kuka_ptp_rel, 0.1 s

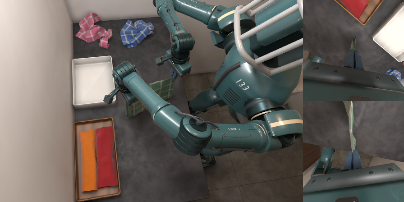R joints 84 42 -74 139 95 -99 72, 283 -119 197, 2 5 -100, 41 -91 -4, 2. L joints 111 2 -114 71 -60 79 85, 490 -28 196, -4 2 -100, 40 -92 -3, 2. Torso joints 325. Camera 511 372 1063, -12 -40 -91, -99 15 6

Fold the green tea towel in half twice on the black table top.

R: PTP_REL {A1 -0.50, A2 1.76, A3 0.79, A4 -0.06, A5 0.63, A6 0.29, A7 -5.18}
R: GRIP(0.0)
L: PTP_REL {A1 0.87, A2 0.84, A3 -0.46, A4 1.89, A5 0.40, A6 -0.27, A7 3.95}
L: GRIP(0.0)
